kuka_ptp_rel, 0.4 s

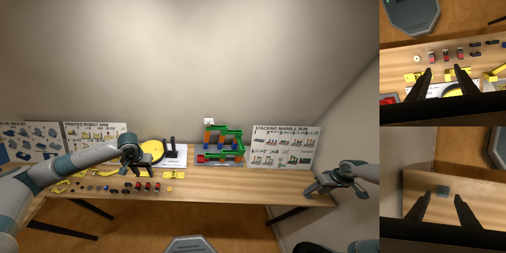R joints 37 86 -81 82 93 -46 0, 356 -719 59, 0 0 -100, 9 100 0, 62. L joints 51 46 -70 124 63 -96 67, 463 211 168, 0 0 -100, 9 100 0, 60. Torso joints 884. Base. Camera 137 -7 814, 72 -4 -69, -6 -100 0

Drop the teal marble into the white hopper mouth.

R: PTP_REL {A1 -1.50, A2 -2.48, A3 -0.60, A4 -2.89, A5 0.46, A6 2.05, A7 -0.85}
R: GRIP(30.8)
